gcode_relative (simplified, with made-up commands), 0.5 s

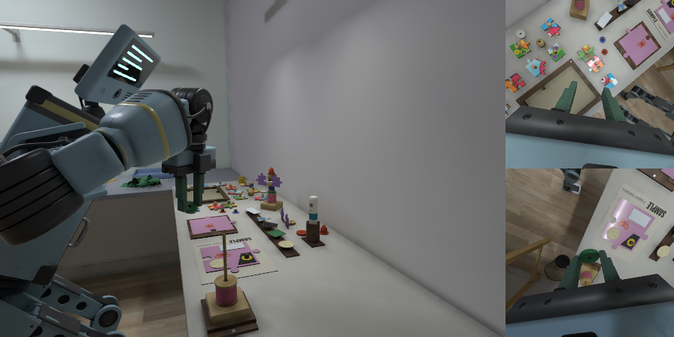R 288 -451 187, -3 8 -100, 91 41 0, 35. L 526 146 225, 20 -41 -89, -90 -43 -1, 46. Base. Camera 105 -1025 359, 51 85 -17, 86 -52 -2

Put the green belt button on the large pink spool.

T1 G91 G1 X0.7 Y-64.9 Z1.2 A-16.8 B-7.7 C-3.5 S31.0
